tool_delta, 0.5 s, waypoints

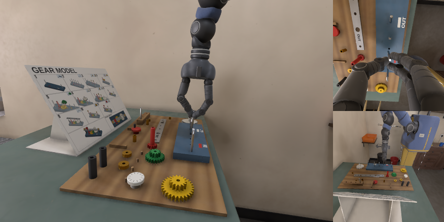R 103 133 554, -1 100 1, 99 1 -13, 0, tips 0 -8 176, 15 12 178, -15 6 176. Base. Camera 272, 1 24 97, 100 -6 0

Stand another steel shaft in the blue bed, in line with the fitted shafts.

R500500504500500500500t500506498i500491497m500499500 B500500500
